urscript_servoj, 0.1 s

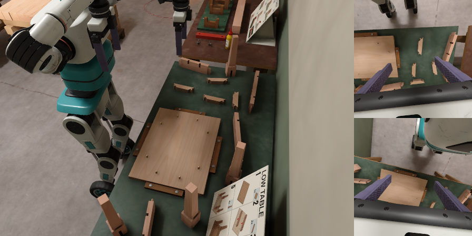R joints 144 48 -95 125 -40 98 -101, 251 -172 1200, 0 0 -100, 0 100 0, 128. L joints 111 25 -94 87 -71 96 -117, 475 100 1105, 0 0 -100, 0 100 0, 128. Torso joints 397. Base. Camera 652 -963 1765, -13 67 -73, 99 17 -3
servoj([2.5175, 0.8417, -1.6622, 2.1786, -0.6998, 1.7130, -1.7688]) # right
rq_move(0) # right
servoj([1.9369, 0.4385, -1.6328, 1.5204, -1.2438, 1.6808, -2.0503]) # left
rq_move(0) # left
set_torso([0.397])
set_base([0.000, 0.000, 0.0000])

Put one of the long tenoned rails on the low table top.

servoj([2.5169, 0.8440, -1.6625, 2.1786, -0.7000, 1.7142, -1.7706]) # right
servoj([1.9372, 0.4355, -1.6326, 1.5196, -1.2439, 1.6809, -2.0482]) # left
set_base([0.020, -0.001, -0.1103])
